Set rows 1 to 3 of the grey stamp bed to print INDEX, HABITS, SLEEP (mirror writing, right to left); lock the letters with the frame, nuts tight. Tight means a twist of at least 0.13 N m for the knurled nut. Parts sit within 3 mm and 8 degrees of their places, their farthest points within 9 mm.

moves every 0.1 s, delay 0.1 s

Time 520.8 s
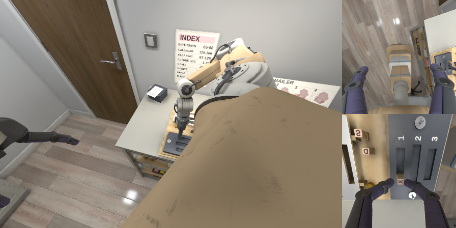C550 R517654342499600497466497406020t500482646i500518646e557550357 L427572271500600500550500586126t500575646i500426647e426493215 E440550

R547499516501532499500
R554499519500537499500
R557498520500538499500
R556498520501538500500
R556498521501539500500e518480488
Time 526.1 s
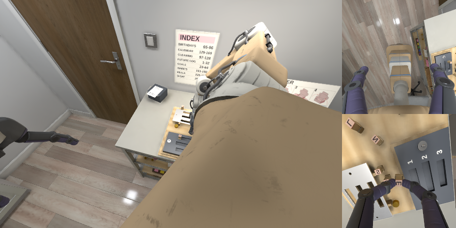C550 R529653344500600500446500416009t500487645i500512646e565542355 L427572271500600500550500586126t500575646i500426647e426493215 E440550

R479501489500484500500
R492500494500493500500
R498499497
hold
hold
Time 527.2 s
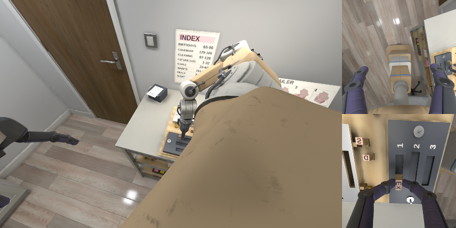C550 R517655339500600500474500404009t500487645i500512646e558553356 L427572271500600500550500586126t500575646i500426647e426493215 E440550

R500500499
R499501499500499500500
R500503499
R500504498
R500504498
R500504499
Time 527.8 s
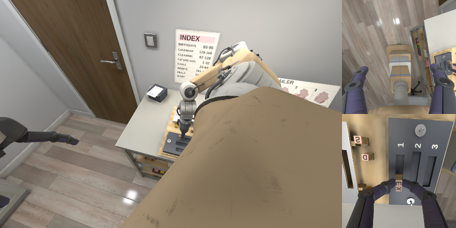C550 R517657339500600499475499403009t500487645i500512646e558554356 L427572271500600500550500586126t500575646i500426647e426493215 E440550

R499503499
R498501499
R499500499
hold
hold
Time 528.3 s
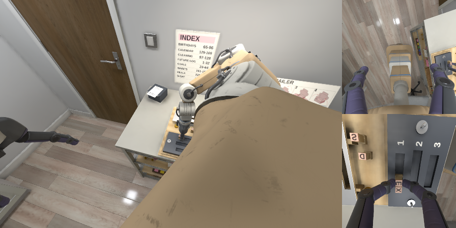C550 R516658340500600499475499403009t500487645i500512646e557555356 L427572271500600500550500586126t500575646i500426647e426493215 E440550

Rt500506498i500491497
Rt500501500i500499500
Rt500498500i500502500
Rt500497500i500503500
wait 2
Ri500502500
Rt500499500i500502500
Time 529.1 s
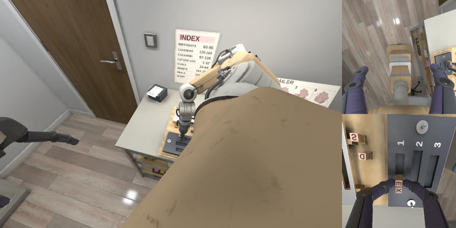C550 R516659340500600500475500403016t500483645i500515646e557555356 L427572271500600500550500586126t500575646i500426647e426493215 E440550

R500494499i500502500
R501488499500501500500t500498501i500502501
R504485502500510500500
R508486507500524500500
R512491512500537500500
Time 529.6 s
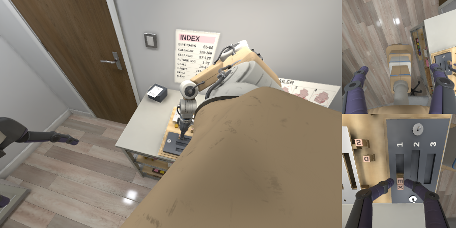C550 R518654341500600500464500407020t500481646i500518647e558553356 L427572271500600500550500586126t500575646i500426647e426493215 E440550

R516496516500548500500
R520501518500554500500
R520504518501555500500
R520505516500555499500
R521506515500553500500
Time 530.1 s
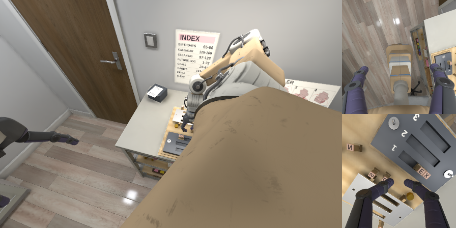C550 R527655350500600500403500474021t500481646i500518647e564544355 L427572271500600500550500586126t500575646i500426647e426493215 E440550

R517505512501543500500
R511503507501528500500
R506501502500513500500
R502499500500505500500
R501498499
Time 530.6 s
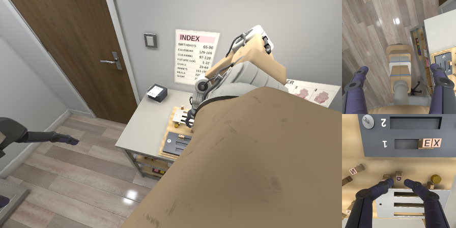C550 R533657355500600500405500531021t500481646i500518647e566542355 L427572271500600500550500586126t500575646i500426647e426493215 E440550

hold
hold
R500501498
R500504498
R501507499
R501508499
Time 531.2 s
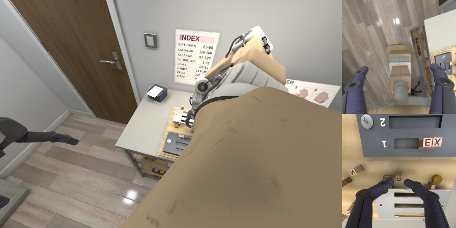C550 R533659355500600500405500531021t500481646i500518647e565543355 L427572271500600500550500586126t500575646i500426647e426493215 E440550

R500507498
R500504498
hold
hold
hold
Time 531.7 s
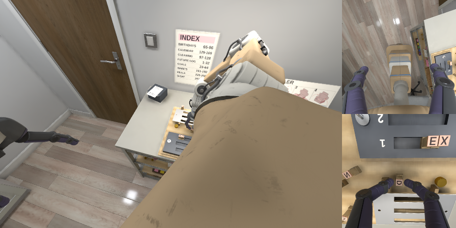C550 R533662355500600500405500531021t500481646i500518647e565546355 L427572271500600500550500586126t500575646i500426647e426493215 E440550

R500499499t500506500i500494500
hold
R500499499t500506500i500494500
R500498499500499500500t500506500i500494500
R499492497500495500500t500505498i500492497
R497485495500489500500t500509495i500485493
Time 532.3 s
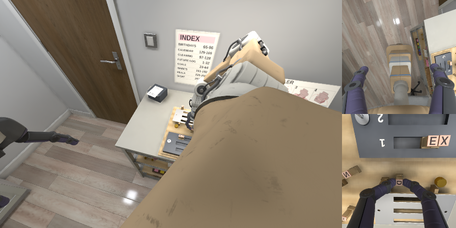C550 R533662355500600500404500529011t500487647i500514648e565546355 L427572271500600500550500586126t500575646i500426647e426493215 E440550

R493481490500476500500t500513493i500479489
R490480485500462500500
R487487482500453501500t500514494
R487495481500450500500
R487499480500448500500
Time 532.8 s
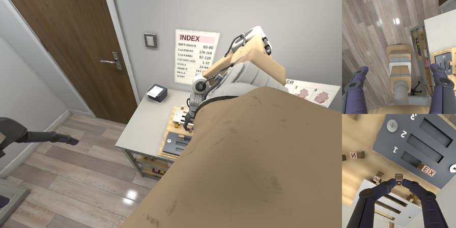C550 R528654349500600500405500467008t500487646i500512647e565542355 L427572271500600500550500586126t500575646i500426647e426493215 E440550

R488499481500450500500
R489499481500452500500
R490499482500456500500
R493498487500469500500e492507502
R496498492500484500500
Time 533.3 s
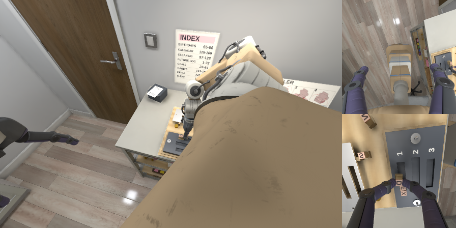C550 R522654339500600500465500406008t500487646i500512647e562549356 L427572271500600500550500586126t500575646i500426647e426493215 E440550

R499499497500493500500
R500499498
hold
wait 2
R500499499500500501500
R500501499499500501500
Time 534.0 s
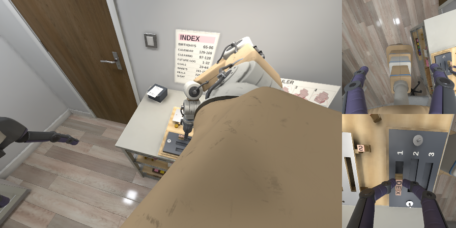C550 R521654338500600500475500403008t500487646i500512647e560550356 L427572271500600500550500586126t500575646i500426647e426493215 E440550

R500503499499500501500
R500504499
R500504499
R500503499
R499503499
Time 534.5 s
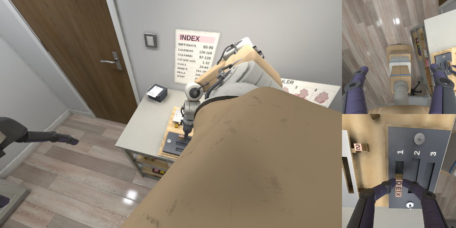C550 R521657339499600499475498403008t500487646i500512647e560551356 L427572271500600500550500586126t500575646i500426647e426493215 E440550

R498502499
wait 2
Rt500510496i500485494
Rt500503499i500495498
Rt500499500i500501500
Rt500497500i500503500
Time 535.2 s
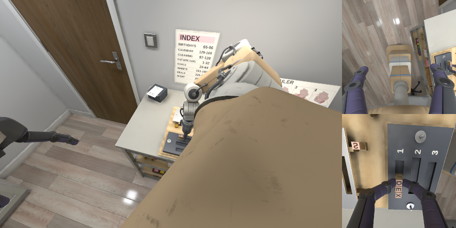C550 R520658339499600499475498403010t500487646i500513647e560552356 L427572271500600500550500586126t500575646i500426647e426493215 E440550

Rt500495500i500504500
hold
Ri500503500
hold
R501498498
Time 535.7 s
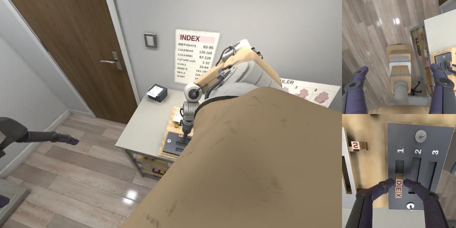C550 R520658339499600499475498403020t500482646i500518647e560552356 L427572271500600500550500586126t500575646i500426647e426493215 E440550

R501494498
R501490499
R503489500500499500500
R509491502500497500500
R524496508501492500500
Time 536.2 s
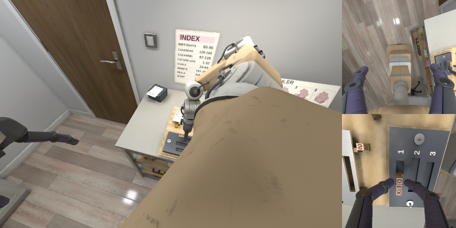C550 R521655339499600499476498403020t500482646i500518647e561550356 L427572271500600500550500586126t500575646i500426647e426493215 E440550

R538500512501487500500
R550502511501484500500
R555503508501482500500
R555502503501482500500
R548502499501484500500
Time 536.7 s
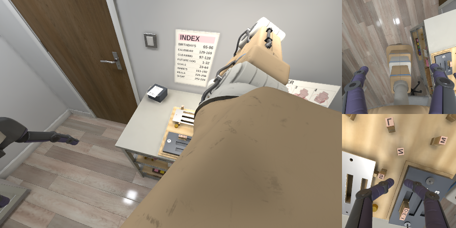C550 R548656344500600500506500400020t500482646i500518647e570534352 L427572271500600500550500586126t500575646i500426647e426493215 E440550

R532501497501489500500
R518500497501494500500
R508500498
hold
R500499499500500500500
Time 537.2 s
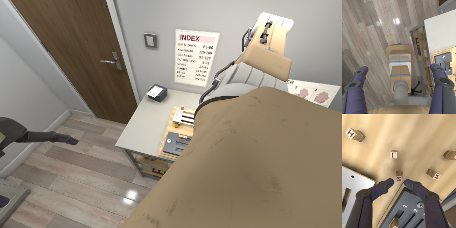C550 R558657344500600501517501401020t500482646i500518647e570532352 L426572271500600500550500586126t500575646i500426647e426493215 E440550

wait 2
R499501498
R499505498
R500508498
R500509498
R501507499
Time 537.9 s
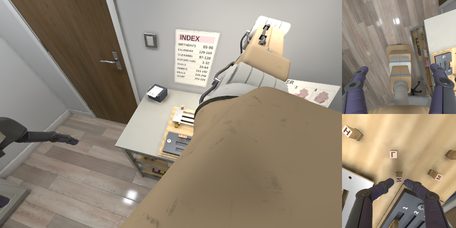C550 R557660344500600501517501401020t500482646i500518647e570536352 L427572271500600500550500586126t500575646i500426647e426493215 E440550

R501504499
hold
R500499498
hold
hold
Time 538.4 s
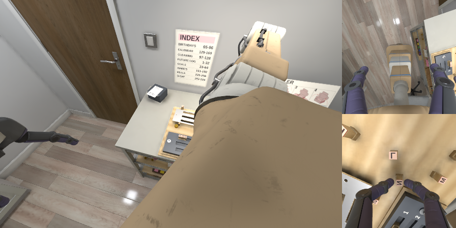C550 R557662344500600501517501401020t500482646i500518647e570537353 L427572271500600500550500586126t500575646i500426647e426493215 E440550

R501500499t500505500i500494500
hold
Rt500505500
R500498498t500505500i500494500
R499493498t500503499i500494498
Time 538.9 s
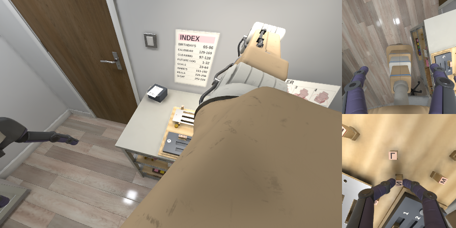C550 R558663344500600501517501401012t500486646i500514647e570537353 L427572271500600500550500586126t500575646i500426647e426493215 E440550

R497486499500501500500t500508496i500487494
R487481499500505500500t500512494i500480490
R473480498500510500500t500513494
R459486495500515500500t500513494i500481491
R448494492500519500500
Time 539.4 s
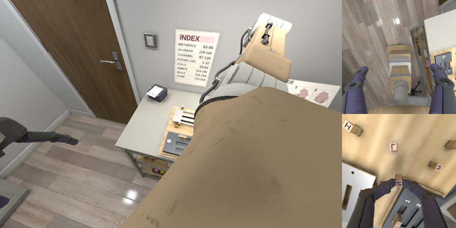C550 R551656344500600500509500400009t500487646i500512646e570533352 L426572271500600500550500586126t500575646i500426647e426493215 E440550

R447498488500520500500
R453499485500519500500
R467499487500514500500
R483499491500508499500
R494498495
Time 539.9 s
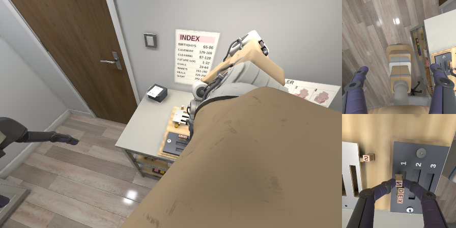C550 R526655338500600501476500403009t500487646i500512646e563548355 L427572271500600500550500586126t500575646i500426647e426493215 E440550

hold
hold
hold
R500501498499500501500
R500502498498500502500
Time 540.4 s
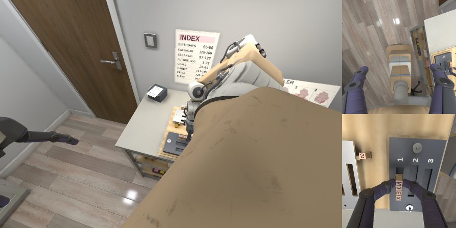C550 R525655338500600500474500403009t500487646i500512646e563548356 L427572271500600500550500586126t500575646i500426647e426493215 E440550

R501503499
R501504499
R500504498
R500503498
R499502499
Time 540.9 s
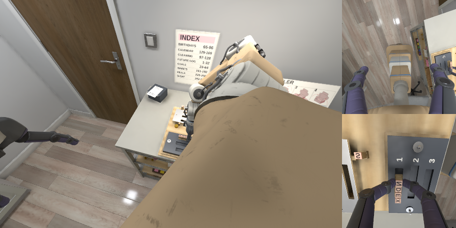C550 R525657337499600498474498403009t500487646i500512646e563549355 L427572271500600500550500586126t500575646i500426647e426493215 E440550

R498502499
hold
R500499499
hold
hold
Rt500506498i500490496
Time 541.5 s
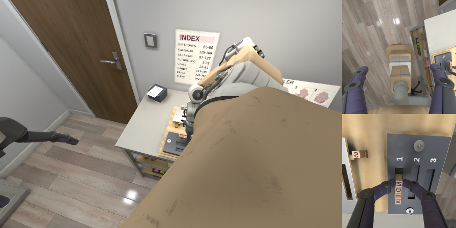C550 R524658338499600498474498403009t500487646i500512647e562550355 L427572271500600500550500586126t500575646i500426647e426493215 E440550

Rt500500499i500499500
Rt500498500i500502500
Rt500496500i500504500
Rt500496500i500504500
hold
Rt500499500i500502500
hold
R501495499i500501500
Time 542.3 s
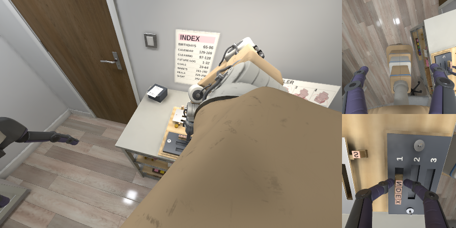C550 R524659338499600498474498403019t500482646i500517647e562550355 L427572271500600500550500586126t500575646i500426647e426493215 E440550

R501488499t500499501
R503485501500501500500
R506486504500504500500
R516490515500511500500
R530495528500520500500
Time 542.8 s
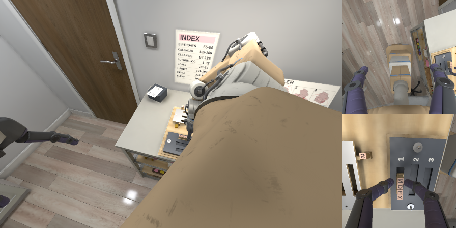C550 R526653340499600498470498405021t500481646i500518647e565543355 L427572271500600500550500586126t500575646i500426647e426493215 E440550

R540498537500527500500
R545499541500530500500
R546499543500530499500e509485494
R546500544500531499500
R545502542501530499500
